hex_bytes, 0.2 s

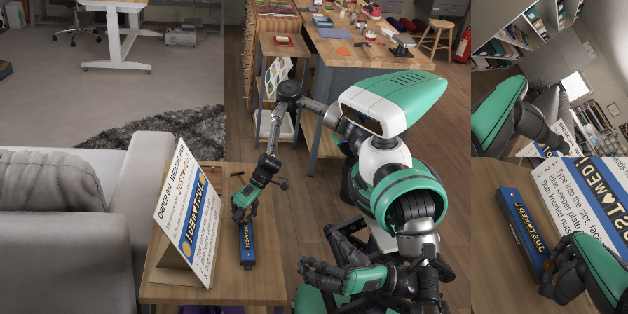R 90 1008 1160, 1 100 -1, -80 0 -60, 10, tips 17 29 105, 18 64 107, 7 44 74, -10 40 66, -21 39 59. L 220 652 676, -71 -11 69, 70 -1 71, 96, tips 15 12 123, 21 -106 124, 4 -106 125, -13 -107 122, -28 -104 102. Base. Camera 1029, 3 54 84, 100 -6 0

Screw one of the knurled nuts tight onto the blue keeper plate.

800800800800800800FFF8198887BD8207847B18008007F38008007F38008007F3800800800800800800000800800800800800800800800800800800800800800800800800800
